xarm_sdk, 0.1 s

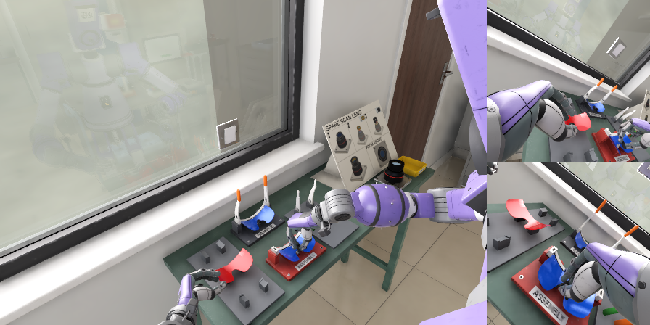R 467 -197 52, 1 2 -100, 100 3 1, 5, tips 16 35 124, 23 54 125, 7 56 126, -10 41 59. L 536 82 116, -17 -89 -42, -98 19 0, 16, tips 15 -31 124, 23 -62 125, 6 -62 125, -10 -40 66. Base. Camera 137 398 759, 57 -64 -51, -77 -64 -6
right.set_servo_cartesian([466.8, -197.1, 52.3, 179.6, -1.4, 91.9])
right.set_gripper_position(48)
right.move_thumb(15.8, 34.6, 124.3)
right.move_index(23.3, 54.3, 125.2)
right.move_middle(6.7, 55.9, 125.6)
right.move_ring(-9.9, 41.4, 59.5)
left.set_servo_cartesian([536.1, 82.4, 116.0, 179.9, -64.9, -101.0])
left.set_gripper_position(140)
left.move_thumb(14.7, -31.3, 124.2)
left.move_index(23.2, -62.3, 125.0)
left.move_middle(6.1, -61.9, 124.8)
left.move_ring(-9.8, -39.8, 66.3)
base.move(0.0, 0.0, 0.0)

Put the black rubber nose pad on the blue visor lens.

right.set_servo_cartesian([466.8, -196.7, 50.9, 179.4, -1.5, 91.9])
right.set_gripper_position(0)
right.move_thumb(15.4, 40.5, 122.8)
right.move_index(22.6, 52.4, 124.3)
right.move_middle(6.3, 52.0, 123.9)
right.move_ring(-9.9, 41.0, 60.1)
left.set_servo_cartesian([536.0, 82.3, 116.1, 179.9, -64.8, -101.0])
left.set_gripper_position(142)
left.move_thumb(14.7, -31.4, 124.2)
left.move_middle(6.0, -61.5, 124.8)
left.move_ring(-9.8, -39.8, 65.9)
